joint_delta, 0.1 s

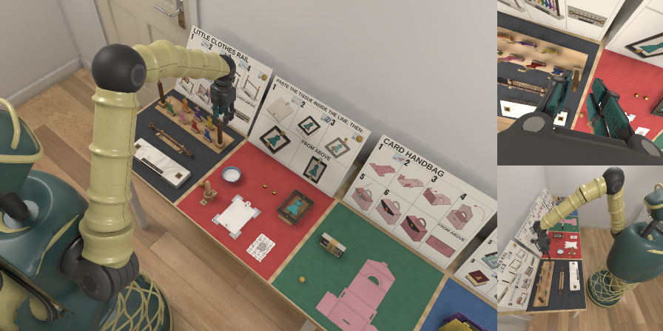R joints 148 -11 -1 98 13 -51 6, 762 -144 186, 0 0 -100, -17 -98 0, 36. Torso joints 530. Base. Camera -83 -691 1310, 51 26 -82, 50 -86 4

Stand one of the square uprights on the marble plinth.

R491499501500501509501500
